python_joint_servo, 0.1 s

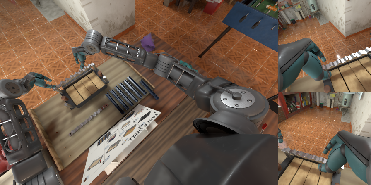R joints 54 26 -43 80 45 -63 52, 712 -108 1067, 7 49 -87, 99 -14 0, 20, tips 15 23 124, 15 71 125, 7 44 74, -10 40 66. L joints 58 10 -34 64 38 -70 25, 734 71 1063, -3 -30 -95, -99 12 -1, 20, tips 15 -22 124, 15 -71 125, 6 -43 74, -10 -40 66. Torso joints 499. Base. Head -50 68. Camera 197 -44 1558, 24 -29 -93, -77 -64 0
right.servo_j([0.945, 0.451, -0.750, 1.392, 0.780, -1.094, 0.912])
right.gripper.move(0.020)
right.move_thumb(0.015, 0.023, 0.124)
right.move_index(0.015, 0.071, 0.125)
right.move_middle(0.007, 0.044, 0.074)
right.move_ring(-0.010, 0.040, 0.066)
left.servo_j([1.012, 0.183, -0.599, 1.115, 0.657, -1.218, 0.443])
left.gripper.move(0.020)
left.move_thumb(0.015, -0.022, 0.124)
left.move_index(0.015, -0.071, 0.125)
left.move_middle(0.006, -0.043, 0.074)
left.move_ring(-0.010, -0.040, 0.066)
torso.move(0.499)
base.move(0.000, 0.000, 0.000)
head.move(-0.874, 1.187)

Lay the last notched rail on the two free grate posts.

right.servo_j([0.885, 0.486, -0.765, 1.590, 0.719, -1.166, 1.047])
right.move_thumb(0.014, 0.023, 0.124)
right.move_index(0.015, 0.072, 0.125)
left.servo_j([0.876, 0.312, -0.548, 1.392, 0.723, -1.293, 0.498])
left.move_middle(0.006, -0.044, 0.073)
